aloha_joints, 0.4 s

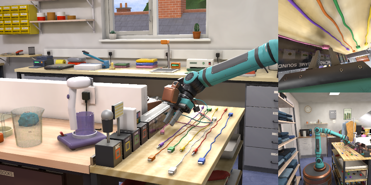R joints -8 -5 118 50 62 -96, 601 226 43, 12 70 -71, -99 17 0, 30. Base. Camera -343 1385 471, 68 -70 -19, -72 -69 -3
[-0.137, -0.087, 2.060, 0.873, 1.074, -1.667, 0.27, 0.000, 0.000, 0.000]

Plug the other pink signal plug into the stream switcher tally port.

[-0.189, -0.071, 2.092, 0.900, 0.978, -1.644, 0.27, 0.000, 0.000, 0.000]
